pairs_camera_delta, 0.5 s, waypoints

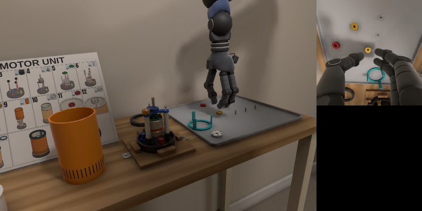R 223 -18 762, 8 95 32, 42 26 -87, 27, tips 0 -26 176, 15 24 178, -15 23 178. Base. Camera 307, -7 -94 -32

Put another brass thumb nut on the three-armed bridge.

position x=+10 y=+3 z=+10 rotation rx=+0.3 ry=+0.0 rz=+0.0 grip=+1 thumb thumb_x=+0 thumb_y=+0 thumb_z=+0 index index_x=+0 index_y=+0 index_z=+0 middle middle_x=+0 middle_y=+0 middle_z=+0 | base forward=+0 left=+0 turn_left=+0.0
